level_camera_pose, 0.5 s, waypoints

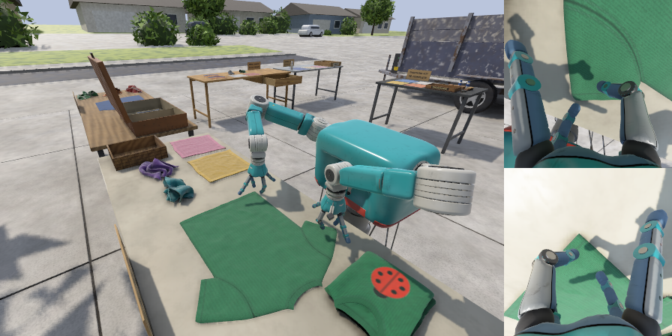R 22 591 880, 0 100 -1, 57 -1 -82, 39, tips 0 -26 123, 93 0 112, 0 26 123, -93 0 112. L 275 595 650, 1 100 0, -93 1 -37, 39, tips 0 26 123, 95 0 110, 0 -26 123, -97 0 108. Base. Camera 640, 0 49 87, 100 1 0
R505648470500600499557499418039t500500500i500500500m500500500r500500500 L569649412501600500407501463039t500500500i500500500m500500500r500500500 B500500500

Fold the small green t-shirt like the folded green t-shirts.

R506656470500600499557499418039i504500497r496500497 L569657413501600500407501463039i502500498
